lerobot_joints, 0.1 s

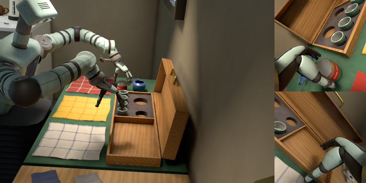R joints 97 85 -62 127 -136 93 -139, 529 -221 934, 0 0 -100, 100 0 0, 81, tips 13 -10 103, 18 89 104, 3 90 105. L joints 76 86 -55 115 92 -63 48, 565 254 854, 0 0 -100, -91 41 0, 76, tips 13 5 104, 18 -83 105, 4 -83 105. Torso joints 120. Base. Camera 590 -1326 1483, 4 92 -40, 100 -1 8
{"right_j1.pos": 96.9, "right_j2.pos": 85.0, "right_j3.pos": -62.0, "right_j4.pos": 126.6, "right_j5.pos": -136.1, "right_j6.pos": 92.6, "right_j7.pos": -139.0, "right_grip.pos": 100, "right_thumb_x.pos": 12.6, "right_thumb_y.pos": -10.3, "right_thumb_z.pos": 103.3, "right_index_x.pos": 17.8, "right_index_y.pos": 89.0, "right_index_z.pos": 104.3, "right_middle_x.pos": 3.4, "right_middle_y.pos": 89.6, "right_middle_z.pos": 105.3, "left_j1.pos": 75.6, "left_j2.pos": 85.5, "left_j3.pos": -55.3, "left_j4.pos": 115.1, "left_j5.pos": 92.5, "left_j6.pos": -63.1, "left_j7.pos": 47.6, "left_grip.pos": 94, "left_thumb_x.pos": 12.7, "left_thumb_y.pos": 4.9, "left_thumb_z.pos": 104.4, "left_index_x.pos": 17.8, "left_index_y.pos": -83.4, "left_index_z.pos": 105.3, "left_middle_x.pos": 3.5, "left_middle_y.pos": -83.3, "left_middle_z.pos": 105.3, "t1.pos": 119.6, "forward.pos": 0.0, "left.pos": 0.0, "turn_left.pos": 0.0}

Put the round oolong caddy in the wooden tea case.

{"right_j1.pos": 96.9, "right_j2.pos": 85.1, "right_j3.pos": -62.0, "right_j4.pos": 126.7, "right_j5.pos": -136.1, "right_j6.pos": 92.6, "right_j7.pos": -139.0, "right_grip.pos": 100, "right_thumb_x.pos": 12.6, "right_thumb_y.pos": -10.3, "right_thumb_z.pos": 103.3, "right_index_x.pos": 17.8, "right_index_y.pos": 89.0, "right_index_z.pos": 104.3, "right_middle_x.pos": 3.4, "right_middle_y.pos": 89.6, "right_middle_z.pos": 105.3, "left_j1.pos": 73.8, "left_j2.pos": 84.9, "left_j3.pos": -55.7, "left_j4.pos": 115.1, "left_j5.pos": 89.8, "left_j6.pos": -61.4, "left_j7.pos": 47.6, "left_grip.pos": 94, "left_thumb_x.pos": 12.7, "left_thumb_y.pos": 4.8, "left_thumb_z.pos": 104.4, "left_index_x.pos": 17.7, "left_index_y.pos": -83.3, "left_index_z.pos": 105.4, "left_middle_x.pos": 3.6, "left_middle_y.pos": -83.5, "left_middle_z.pos": 105.3, "t1.pos": 119.6, "forward.pos": 0.1, "left.pos": 0.1, "turn_left.pos": 0.0}
